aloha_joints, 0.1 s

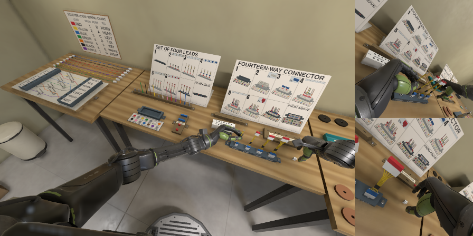R joints 55 82 -83 102 35 -44 66, 445 -499 856, 0 -12 -99, 94 -33 4, 27, tips 15 19 126, 16 78 128, 6 45 90, -10 40 66, -21 39 60. L joints 43 -2 -79 51 25 20 106, 492 -238 884, -17 -98 -4, -98 17 -2, 0, tips 16 -40 124, 24 -53 125, 6 -52 125, -10 -43 56, -22 -42 51. Torso joints 460. Base. Head 6 49. Camera 101 4 1427, 66 7 -75, 10 -99 0
[0.752, -0.029, -1.378, 0.889, 0.439, 0.351, 1.855, 0.00, 0.016, -0.040, 0.124, 0.024, -0.053, 0.125, 0.006, -0.052, 0.125, -0.010, -0.043, 0.056, -0.022, -0.042, 0.051, 0.952, 1.439, -1.451, 1.777, 0.609, -0.768, 1.151, 0.28, 0.015, 0.019, 0.126, 0.016, 0.078, 0.128, 0.006, 0.045, 0.090, -0.010, 0.040, 0.066, -0.021, 0.039, 0.060, 0.460, 0.000, 0.000, 0.000, 0.104, 0.850]

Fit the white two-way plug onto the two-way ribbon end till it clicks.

[0.752, -0.029, -1.378, 0.888, 0.439, 0.351, 1.855, 0.00, 0.016, -0.048, 0.121, 0.023, -0.048, 0.123, 0.006, -0.047, 0.123, -0.010, -0.043, 0.056, -0.021, -0.042, 0.051, 0.952, 1.439, -1.451, 1.777, 0.610, -0.768, 1.151, 0.96, 0.015, -0.012, 0.123, 0.022, 0.103, 0.126, 0.004, 0.102, 0.126, -0.010, 0.040, 0.066, -0.021, 0.039, 0.060, 0.460, 0.000, 0.000, 0.000, 0.104, 0.850]
